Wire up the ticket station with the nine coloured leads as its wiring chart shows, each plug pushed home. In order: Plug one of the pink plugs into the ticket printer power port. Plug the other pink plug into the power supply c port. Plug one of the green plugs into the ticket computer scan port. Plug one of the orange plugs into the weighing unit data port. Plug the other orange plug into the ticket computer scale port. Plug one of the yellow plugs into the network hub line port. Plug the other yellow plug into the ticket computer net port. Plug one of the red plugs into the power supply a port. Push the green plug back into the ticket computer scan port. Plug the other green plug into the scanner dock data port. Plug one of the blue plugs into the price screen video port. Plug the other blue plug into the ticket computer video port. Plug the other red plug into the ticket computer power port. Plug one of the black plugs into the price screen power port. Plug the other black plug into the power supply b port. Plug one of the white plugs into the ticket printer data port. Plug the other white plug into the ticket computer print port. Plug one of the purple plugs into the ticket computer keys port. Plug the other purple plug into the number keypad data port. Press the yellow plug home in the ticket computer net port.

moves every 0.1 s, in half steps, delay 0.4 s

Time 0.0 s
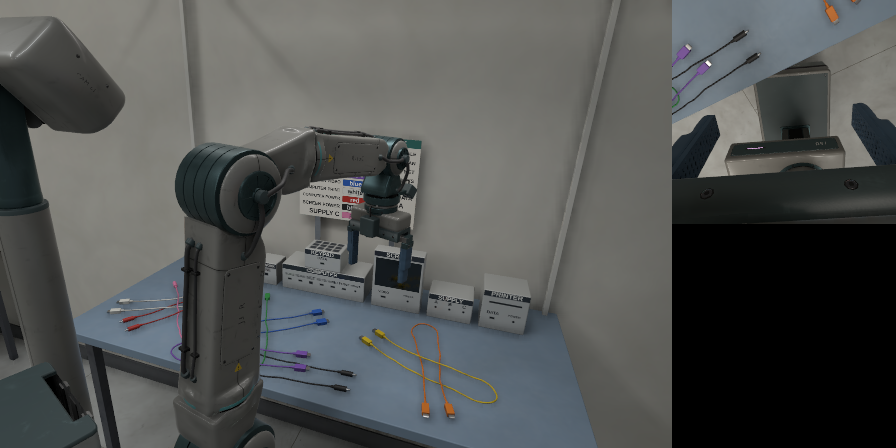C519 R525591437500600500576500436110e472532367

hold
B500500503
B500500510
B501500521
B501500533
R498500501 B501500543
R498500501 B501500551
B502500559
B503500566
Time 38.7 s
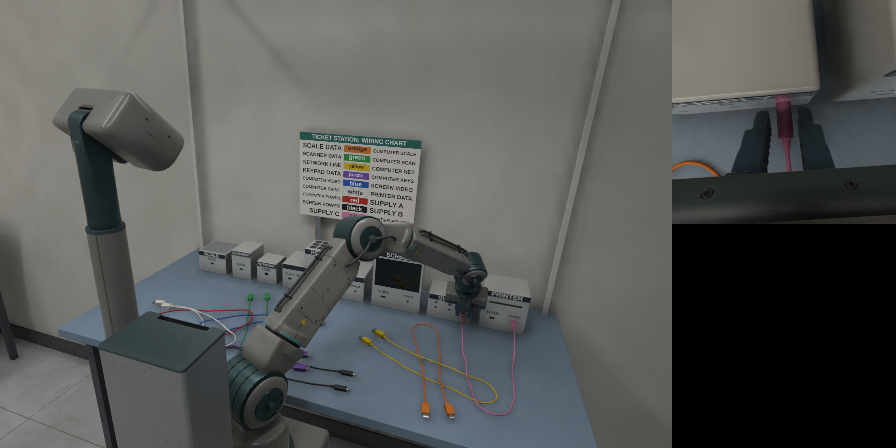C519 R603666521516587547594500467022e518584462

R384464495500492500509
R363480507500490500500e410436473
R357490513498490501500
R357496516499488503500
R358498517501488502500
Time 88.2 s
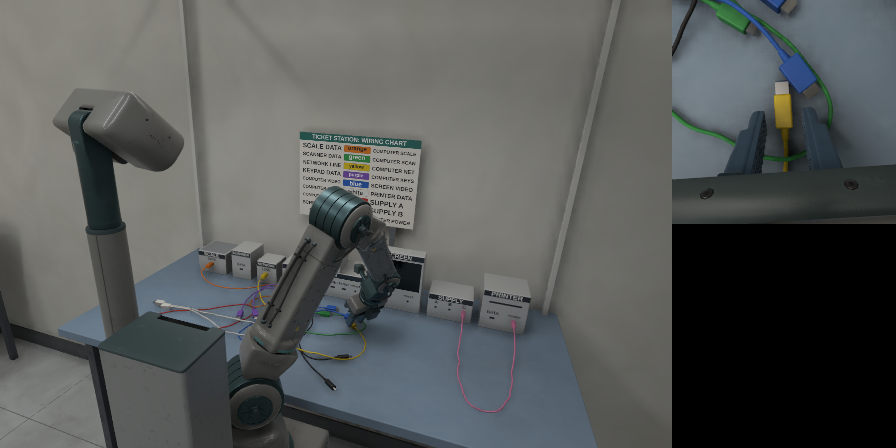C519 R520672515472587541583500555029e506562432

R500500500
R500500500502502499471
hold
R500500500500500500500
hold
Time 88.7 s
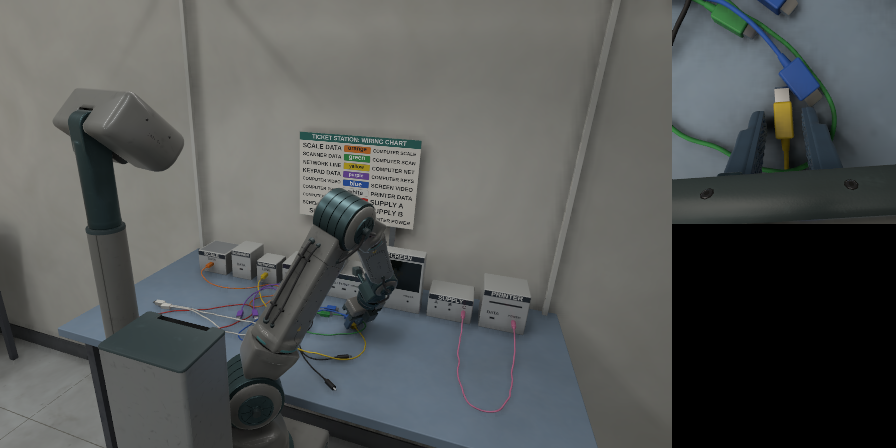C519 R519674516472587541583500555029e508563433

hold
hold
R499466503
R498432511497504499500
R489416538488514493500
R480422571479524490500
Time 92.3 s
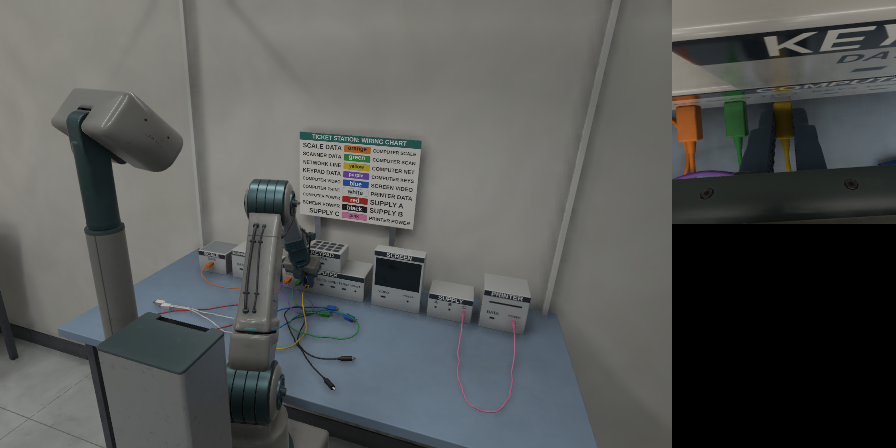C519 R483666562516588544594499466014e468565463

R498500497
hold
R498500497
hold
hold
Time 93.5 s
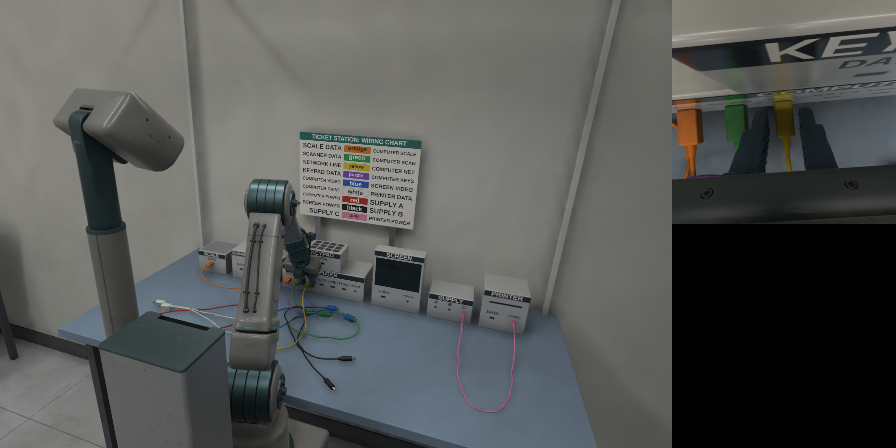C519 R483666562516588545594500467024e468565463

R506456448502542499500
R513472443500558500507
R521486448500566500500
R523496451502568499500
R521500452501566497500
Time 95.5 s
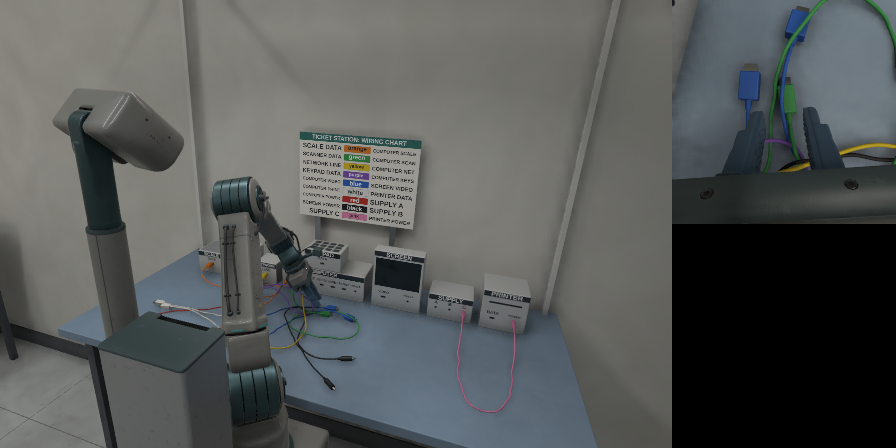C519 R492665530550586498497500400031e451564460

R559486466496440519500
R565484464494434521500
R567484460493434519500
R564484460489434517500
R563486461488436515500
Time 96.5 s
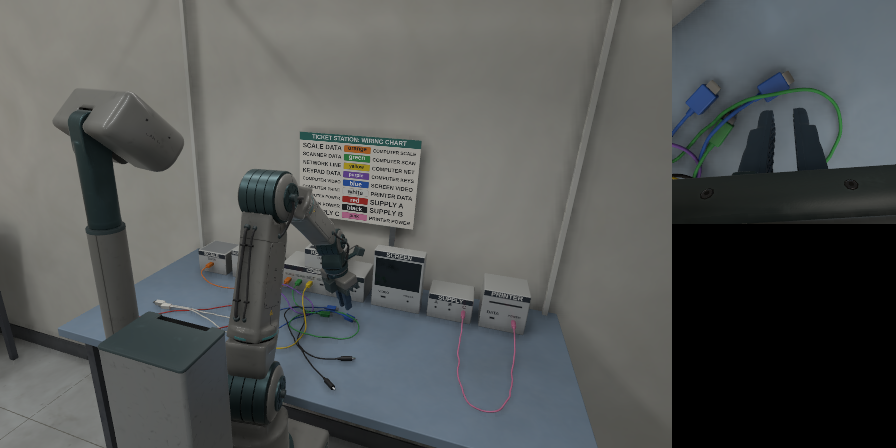C519 R515660517521596520569500427015e472555439

R510528493
R501520497499498498500
hold
hold
hold
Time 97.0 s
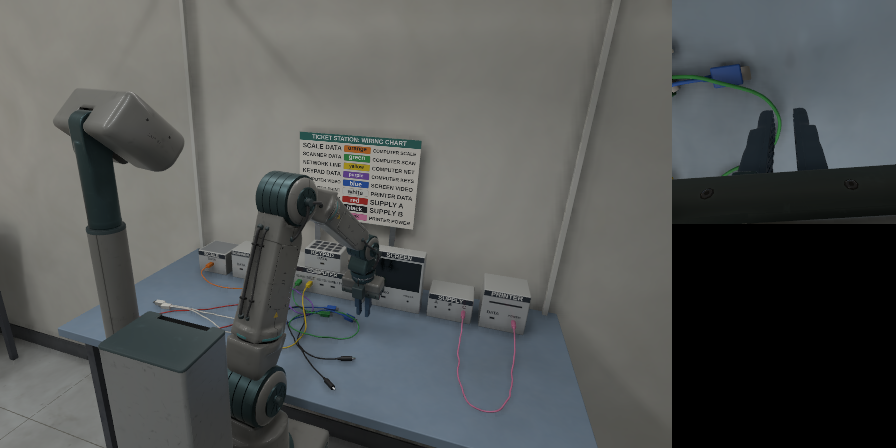C519 R527662510507598516591501459015e480556440

R498506504500492500500
R496512505500482500500
R494516506500478500500
R494516506500478500500
R493518507500478500500
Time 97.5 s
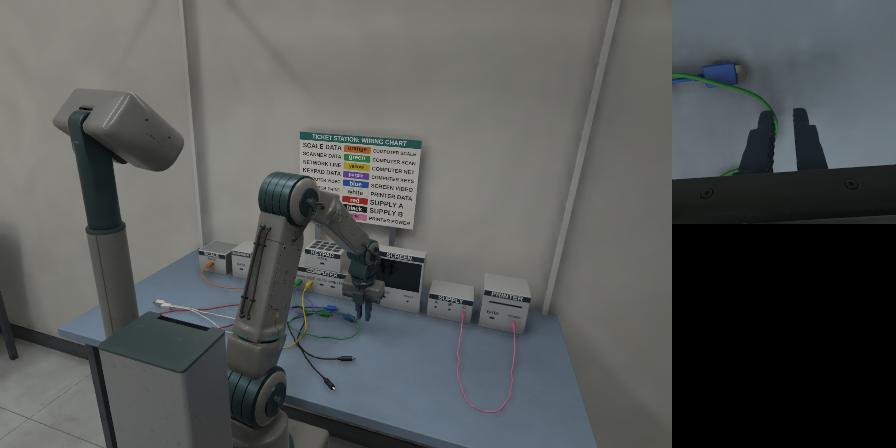C519 R527664510507598516592500460015e481556441

R493520507500478500500
R493526504500480500500
R493530504500482500500
R497530502500488500500
R498524501
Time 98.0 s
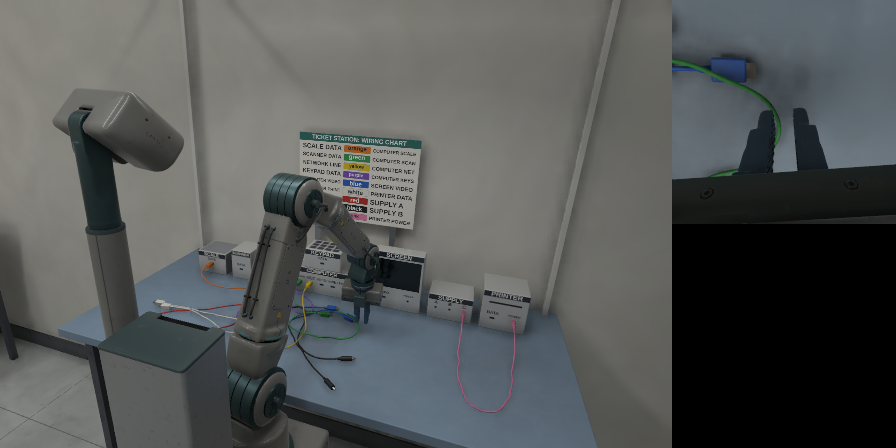C519 R525668511504598517597500477015e483558444

R500514500
hold
hold
R500502500498500501485
hold
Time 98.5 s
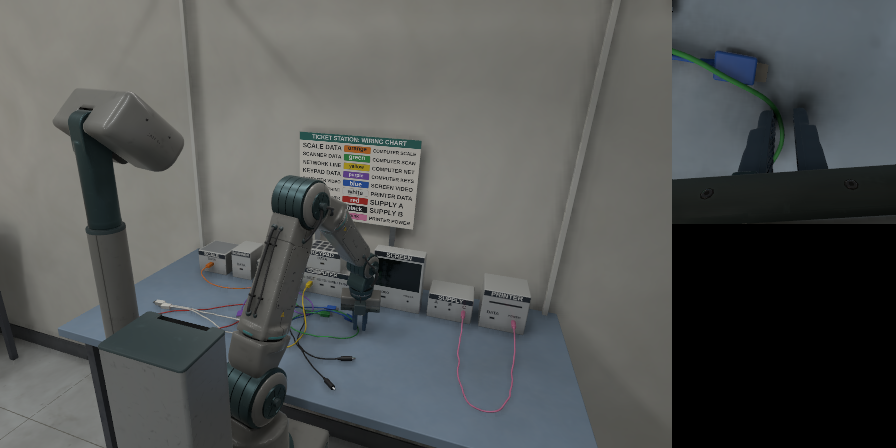C519 R524675512502598517599500490015e486560447

R500502500500500500500
hold
hold
hold
R504482488
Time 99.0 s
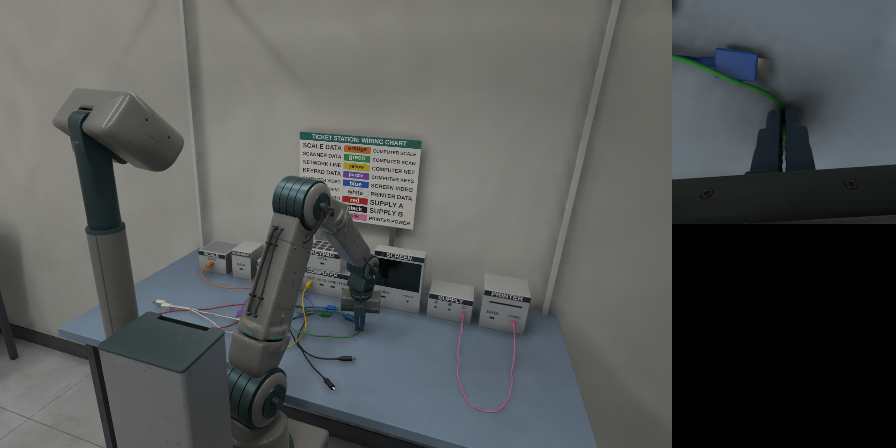C519 R524676512502599517600500490003e487560447

R510464475
R515464454
R519478437
R520490429
R522496428
R525498429
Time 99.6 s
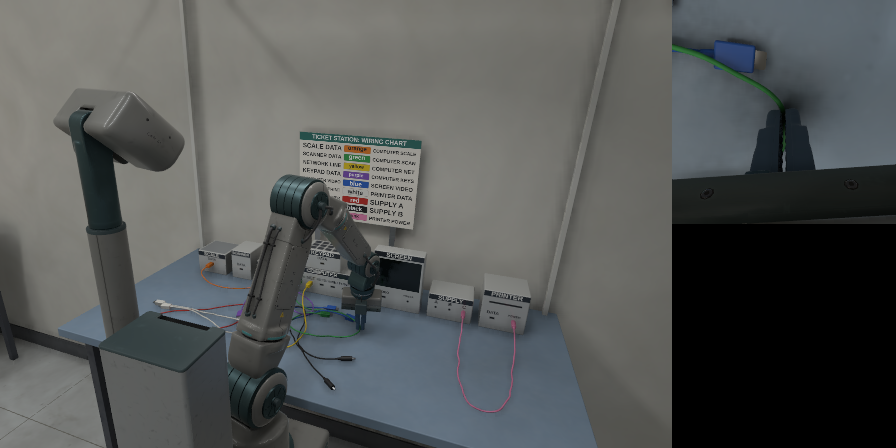C519 R525672510502598517600500490003e485558444

R524498427
R520498429
R520500429
R522506432
R518514440
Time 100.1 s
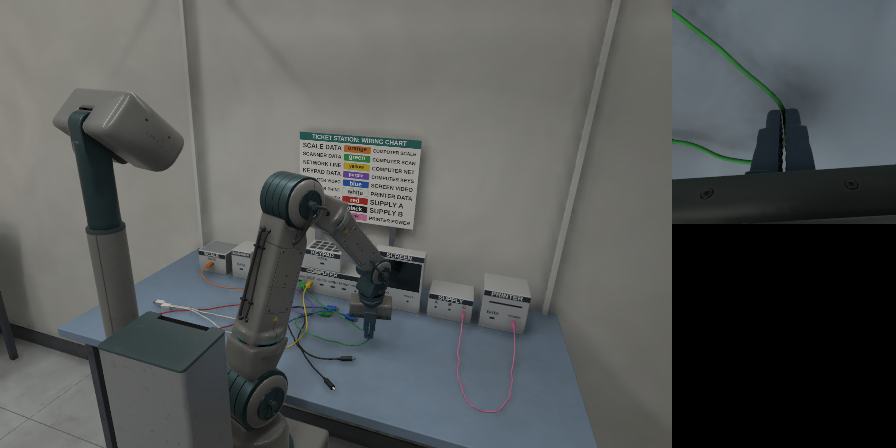C519 R530669493502598518600500490003e483555433

R512522461
R507524481500500500517
R501518494
hold
R500500500
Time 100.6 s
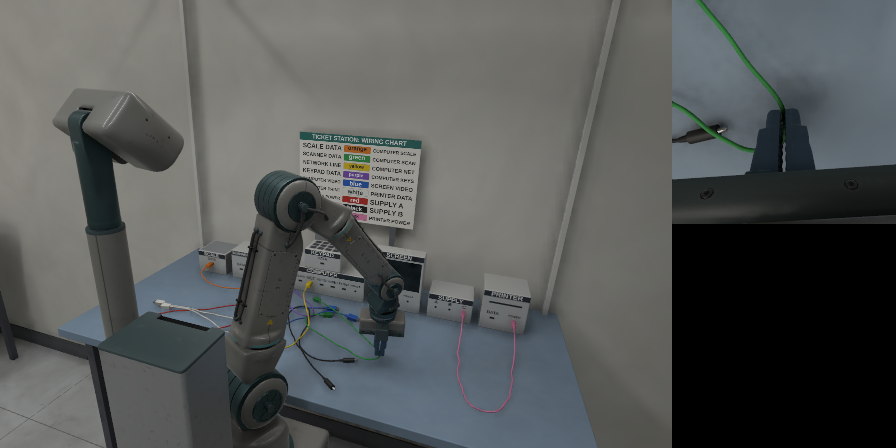C519 R536670475502598517600500490003e482553427

hold
hold
hold
hold
R489470502500496500507
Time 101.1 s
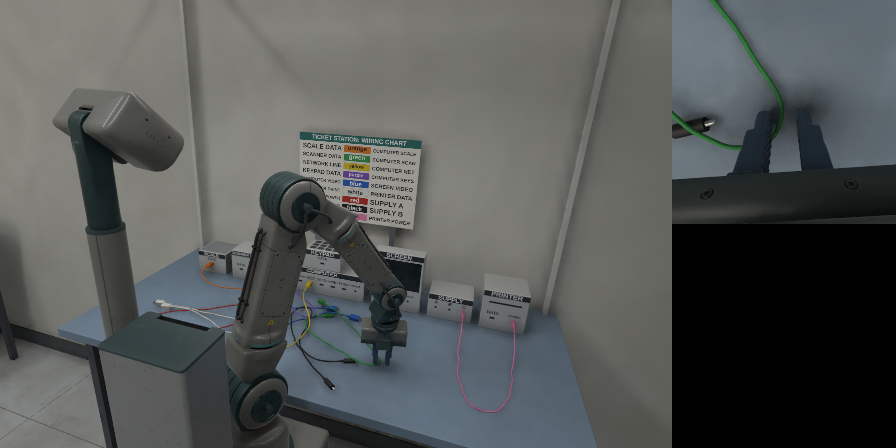C519 R537674472502598517600500490020e484554428

R473442506501490502500
R431438515503476501500
R390456522506464501500
R365474527508454502500
R359486526508452502500
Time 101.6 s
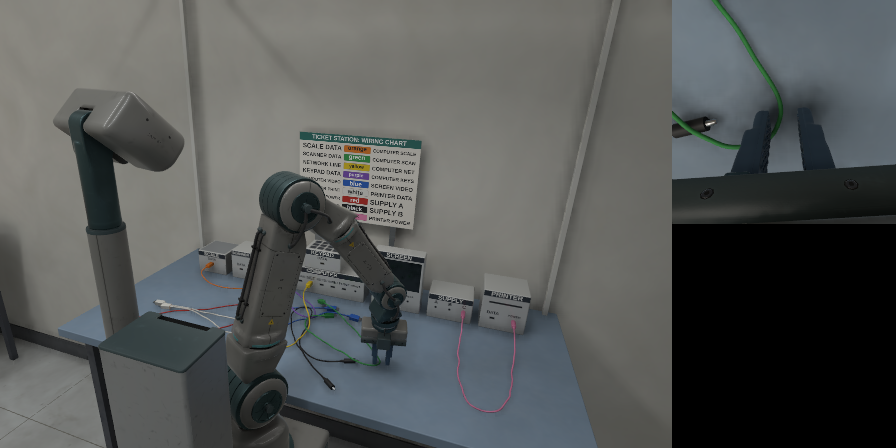C519 R536672473502598517600500491027e482553426

R360494528507452503500
R358496529508452504500
R357496527508452504500
R357496527506452506500
R357496527506450506500
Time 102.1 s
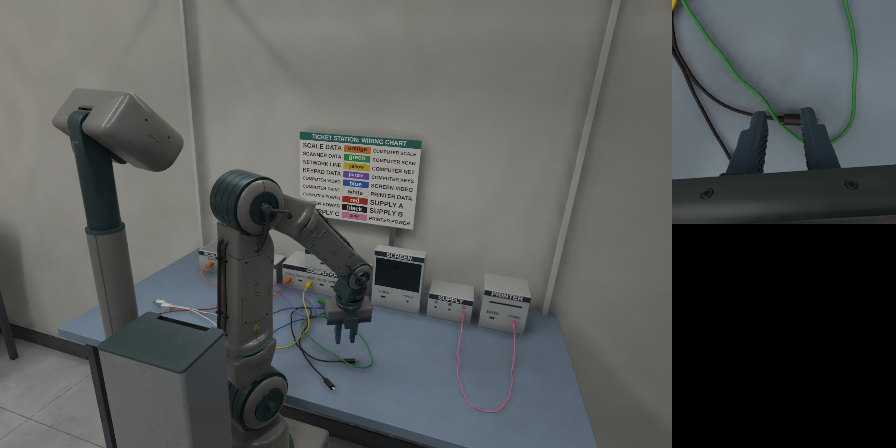C519 R509661478495597522597499523027e465551413

R357496527507450507500
R358496529507452507500
R358496532506452508500
R358496536504450509500
R360496538504450509500
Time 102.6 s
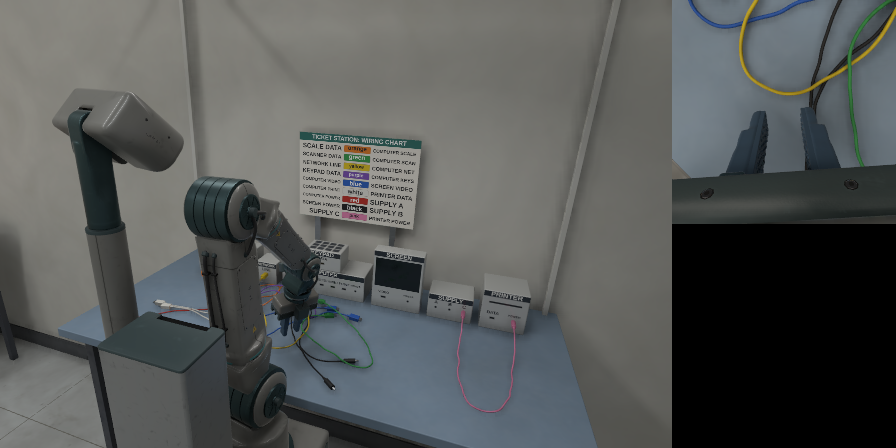C519 R472660485483596522579500562027e459551405

R360496542504452509500
R361496544504452509500
R362496546502452511500
R363496547501450509500
R363496547501450509500
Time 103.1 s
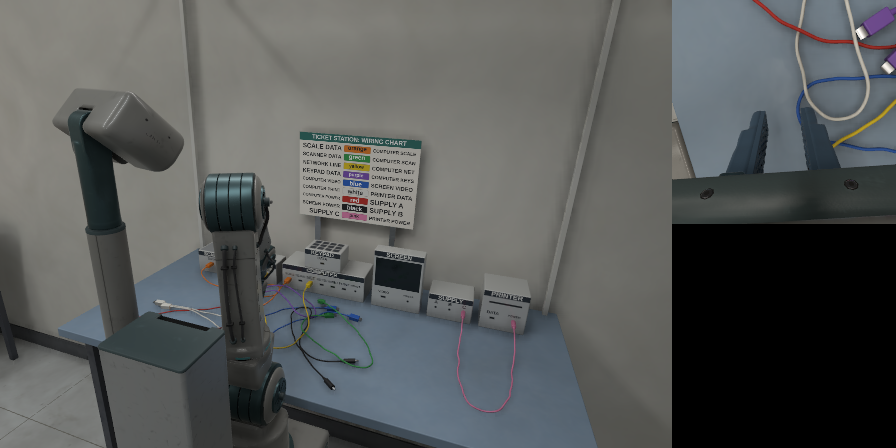C519 R435659493469594516544500590027e461551414

R362496546499452510500
R362496546499452510500
R365498546499452510500
R372504542499454510500
R384510538498458508500
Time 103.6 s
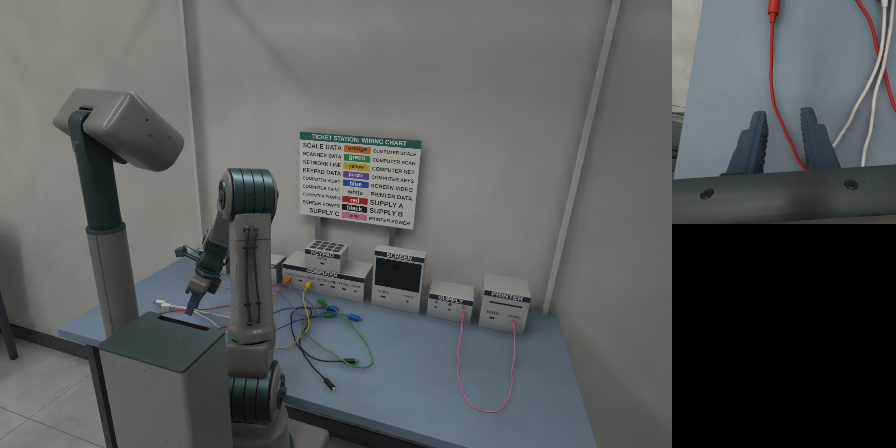C519 R400658504459591500502500600027e461555441

R404520532499466506500
R427530524499474506500
R458534513499486503500
R484532505499494503500
R498520501
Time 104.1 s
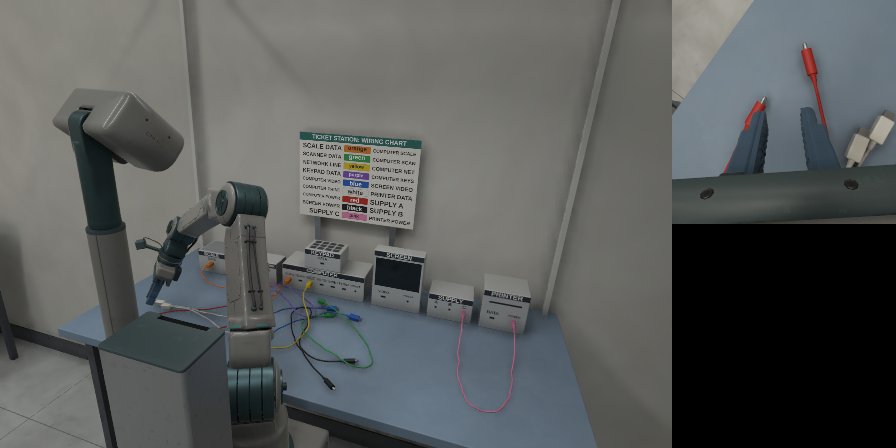C519 R366657514456588481461500592027e450571469

hold
hold
hold
R491512497
R482526491
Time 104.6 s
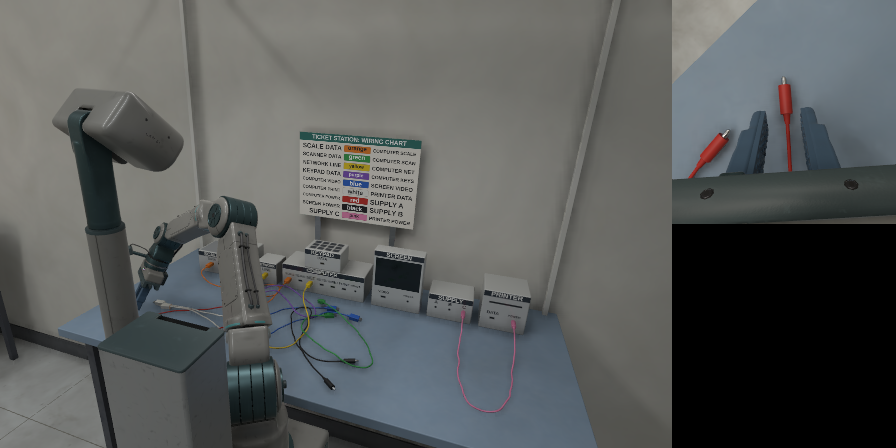C519 R356665517457586474449500586027e443581479

R478536488
R481534489500498500500
R484526491
R489520495
R495510496
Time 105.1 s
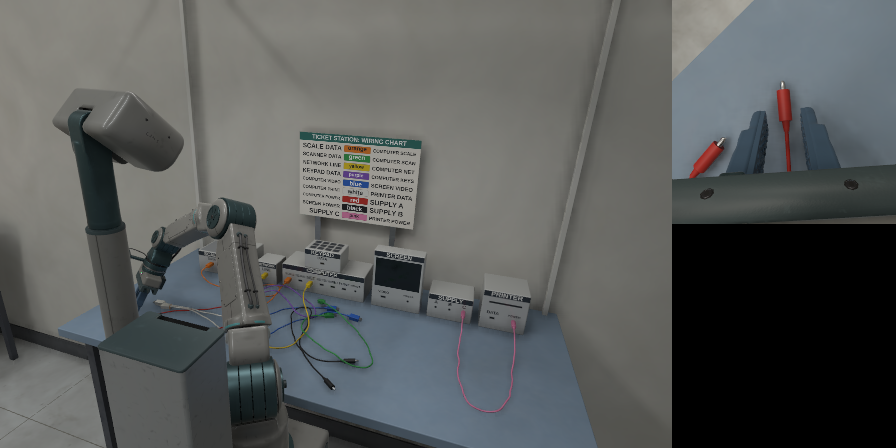C519 R354668516457586474449500586027e442582480

hold
R499502498
R500500500500500500473
R500500500
hold
